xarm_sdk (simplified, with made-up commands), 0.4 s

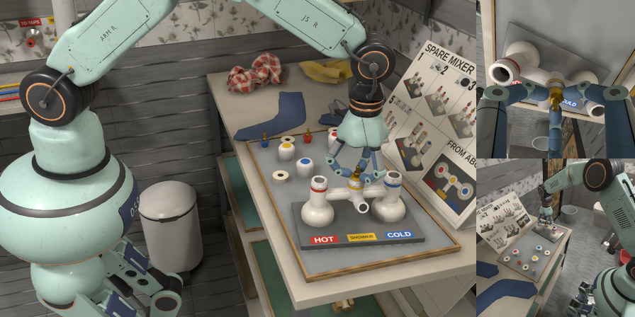R 571 -92 126, -1 0 -100, 100 -4 -1, 21, tips 0 -18 132, 17 10 132, -16 9 132. Base. Camera 366 -806 645, -4 84 -54, 100 1 -6
arm.set_servo_cartesian([571.0, -92.4, 126.4, -179.7, -0.3, 87.6])
arm.set_gripper_position(127)
arm.move_thumb(0.0, -18.5, 132.1)
arm.move_index(16.6, 9.9, 132.1)
arm.move_middle(-15.7, 8.8, 131.8)
base.move(0.0, 0.0, 0.0)

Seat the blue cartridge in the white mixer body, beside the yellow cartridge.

arm.set_servo_cartesian([563.9, -79.4, 168.9, -179.7, -0.3, 87.6])
arm.set_gripper_position(132)
arm.move_thumb(0.0, -18.7, 132.5)
arm.move_index(17.0, 10.1, 132.1)
arm.move_middle(-16.8, 9.8, 132.9)
